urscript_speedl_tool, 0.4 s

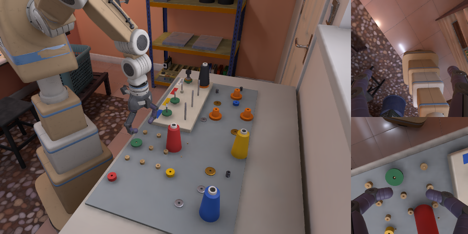R -113 547 667, 0 100 1, 66 -1 75, 51, tips 0 -34 132, 0 33 133. L -325 423 1403, 0 100 0, 64 0 -76, 126, tips 0 75 146, 0 -74 147. Base. Camera 1480, 0 60 80, 100 0 0

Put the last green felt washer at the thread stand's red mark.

speedl(in_tool([0.009, -0.072, 0.075, -0.01, 0.00, -0.03]), a=5) # right
rq_move(152) # right
set_thumb([0.000, 0.000, 0.000]) # right
set_index([0.000, 0.000, 0.000]) # right
speedl(in_tool([0.000, 0.000, 0.000, 0.00, 0.00, 0.00]), a=5) # left
rq_move(0) # left
set_thumb([0.000, 0.000, 0.000]) # left
set_index([0.000, 0.000, 0.000]) # left
set_base([0.000, 0.000, 0.000])
